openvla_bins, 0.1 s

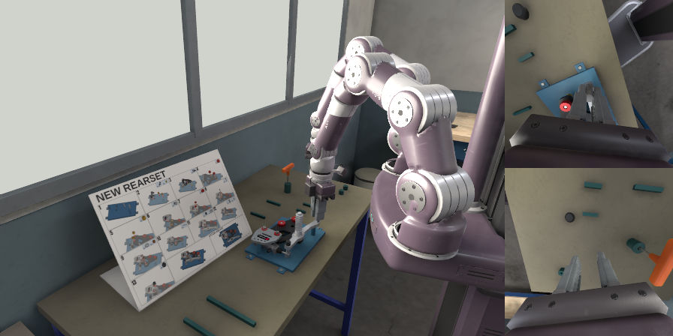R 251 29 1268, 0 92 39, -95 -12 29, 33. L 209 148 1040, 0 92 39, 36 36 -86, 15. Base. Camera 623, 0 -92 -39

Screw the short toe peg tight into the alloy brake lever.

128 128 128 128 128 128 88 128 128 128 128 166 144 0 128 128 128
